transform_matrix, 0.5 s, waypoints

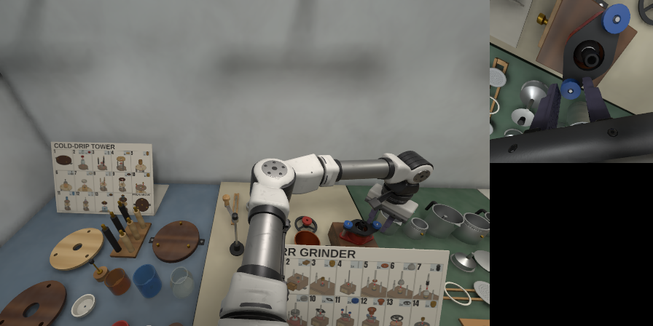R 698 -379 928, 1 0 -100, 72 69 0, 31. Base. Camera 257 6 1475, 80 5 -60, 6 -100 0
matrix: -0.691 0.723 0.005 0.698 0.723 0.691 -0.002 -0.379 -0.005 0.003 -1.000 0.928; gripper: 0.031
base: 0.000 0.000 0.000

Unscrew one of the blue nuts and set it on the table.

matrix: -0.677 0.736 0.005 0.698 0.736 0.677 -0.001 -0.380 -0.005 0.003 -1.000 0.928; gripper: 0.000
